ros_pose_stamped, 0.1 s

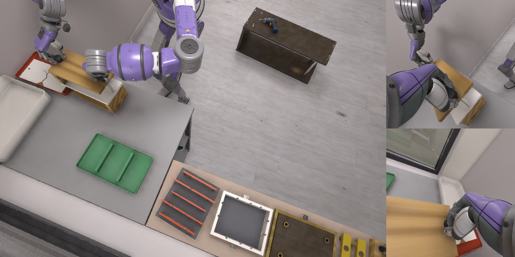R 554 -69 989, 0 1 -100, 98 -21 0, 22, tips 15 29 124, 22 65 126, 4 67 125, -12 59 122. L 484 144 988, 0 0 -100, -1 100 0, 23, tips 16 -28 124, 22 -65 125, 4 -66 125, -13 -60 122. Base. Camera 621 741 1721, -28 -22 -94, -67 74 3
right_pose: {position: {x: 0.5540, y: -0.0694, z: 0.9891}, orientation: {x: -0.779, y: -0.627, z: -0.001, w: 0.003}}
right_gripper: {position: 0.0220}
right_thumb: {thumb_x: 0.0149, thumb_y: 0.0286, thumb_z: 0.1241}
right_index: {index_x: 0.0216, index_y: 0.0646, index_z: 0.1260}
right_middle: {middle_x: 0.0036, middle_y: 0.0667, middle_z: 0.1254}
right_ring: {ring_x: -0.0124, ring_y: 0.0588, ring_z: 0.1218}
left_pose: {position: {x: 0.4836, y: 0.1438, z: 0.9882}, orientation: {x: -0.005, y: 1.000, z: 0.002, w: 0.001}}
left_gripper: {position: 0.0227}
left_thumb: {thumb_x: 0.0160, thumb_y: -0.0276, thumb_z: 0.1238}
left_index: {index_x: 0.0220, index_y: -0.0649, index_z: 0.1252}
left_middle: {middle_x: 0.0037, middle_y: -0.0656, middle_z: 0.1249}
left_ring: {ring_x: -0.0128, ring_y: -0.0598, ring_z: 0.1217}
base: {forward: 0.0000, left: 0.0000, turn_left: 0.000}

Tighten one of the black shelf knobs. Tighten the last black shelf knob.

right_pose: {position: {x: 0.5560, y: -0.0700, z: 0.9889}, orientation: {x: -0.899, y: -0.438, z: 0.000, w: -0.001}}
right_gripper: {position: 0.0070}
right_thumb: {thumb_x: 0.0163, thumb_y: 0.0433, thumb_z: 0.1196}
right_index: {index_x: 0.0205, index_y: 0.0535, index_z: 0.1229}
right_middle: {middle_x: 0.0038, middle_y: 0.0611, middle_z: 0.1238}
right_ring: {ring_x: -0.0124, ring_y: 0.0592, ring_z: 0.1218}
left_pose: {position: {x: 0.4854, y: 0.1448, z: 0.9891}, orientation: {x: 0.224, y: 0.975, z: 0.001, w: -0.001}}
left_gripper: {position: 0.0077}
left_thumb: {thumb_x: 0.0160, thumb_y: -0.0411, thumb_z: 0.1198}
left_index: {index_x: 0.0209, index_y: -0.0551, index_z: 0.1222}
left_middle: {middle_x: 0.0038, middle_y: -0.0613, middle_z: 0.1234}
left_ring: {ring_x: -0.0128, ring_y: -0.0603, ring_z: 0.1217}
